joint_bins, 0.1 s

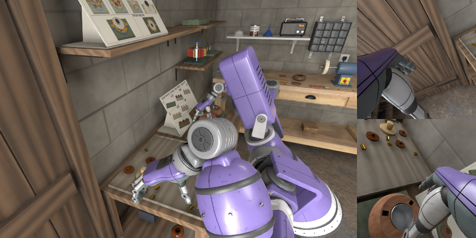R joints 93 116 -62 116 120 -54 -32, 359 -440 984, 1 -1 -100, 88 47 0, 72, tips 15 -12 123, 16 106 124, 6 44 75, -10 41 66. L joints 143 80 -52 114 97 -112 35, 370 350 1202, 0 0 -100, -100 0 0, 96, tips 15 12 123, 21 -106 124, 4 -106 125, -13 -107 122. Torso joints 360. Base. Camera 258 654 1592, 20 -85 -49, -98 -22 -2

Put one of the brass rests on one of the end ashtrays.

128 128 130 128 129 126 128 191 128 128 128 128 128 128 128 128 128 128 128 128 128 128 128 128 128 128 128 255 128 128 128 128 128 128 128 128 128 128 128 128 128 128 128 128
